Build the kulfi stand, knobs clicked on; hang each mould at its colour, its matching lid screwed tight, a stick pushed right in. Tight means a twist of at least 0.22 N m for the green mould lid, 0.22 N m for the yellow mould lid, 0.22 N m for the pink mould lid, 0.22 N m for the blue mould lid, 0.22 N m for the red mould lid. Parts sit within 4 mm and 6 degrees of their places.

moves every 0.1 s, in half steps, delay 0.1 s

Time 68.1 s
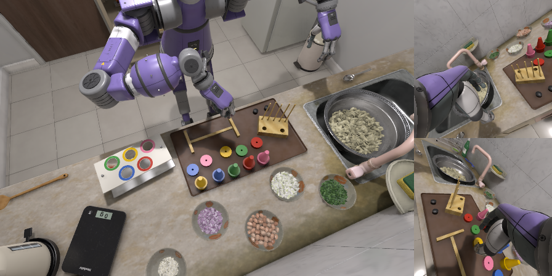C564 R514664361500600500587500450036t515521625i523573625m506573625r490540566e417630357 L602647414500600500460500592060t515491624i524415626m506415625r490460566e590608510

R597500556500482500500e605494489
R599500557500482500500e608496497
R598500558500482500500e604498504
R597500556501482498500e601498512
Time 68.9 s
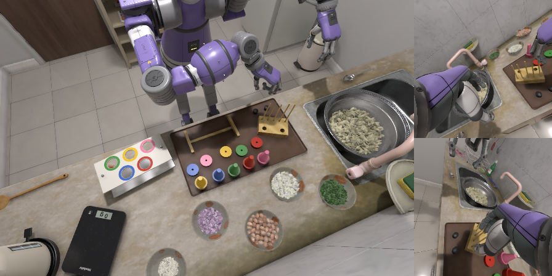C564 R556664386499600500597501475036t515521625i523573625m506573625r490540566e463628358 L602647414500600500460500592060t515491624i524415626m506415625r490460566e590608510

R557546533501482498500e545504521
R538566522499482497500e526512515
R518588508499482497500e507536508
R504604500501484498500e494568506
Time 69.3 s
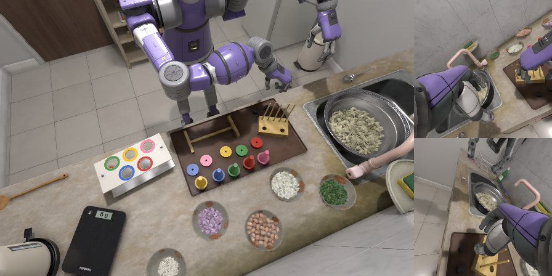C564 R568676392499600500599500489036t515521625i523573625m506573625r490540566e475629364 L602647414500600500460500592060t515491624i524415626m506415625r490460566e590608510

R500600500500484500500e491570508
R498588499500486500500e492556509
R498562499500490500500
R498538499
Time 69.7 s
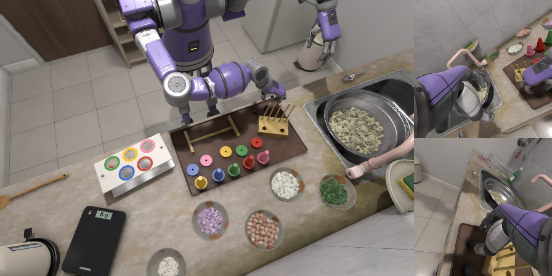C564 R568696392499600500600501500036t515521625i523573625m506573625r490540566e474642366 L602647413500600500460500592060t515491624i524415626m506415625r490460566e590608510

R500518500500498500500
hold
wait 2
R500506500
R500512500e496520507
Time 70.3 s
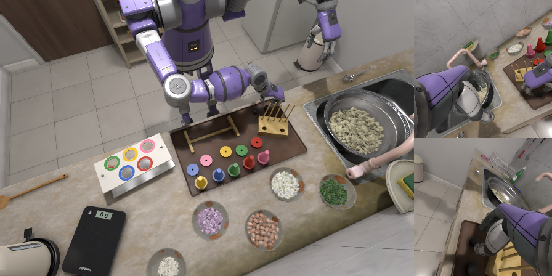C564 R568699392499600500600501501036t515521625i523573625m506573625r490540566e473645366 L602647414500600500460500592060t515491624i524415626m506415625r490460566e590608510

R500522500e494534510
R501528498499500497500t500503500i500497500m500497500e494532510
R500534500t500505500i500495500m500495500
R500532500t500505500
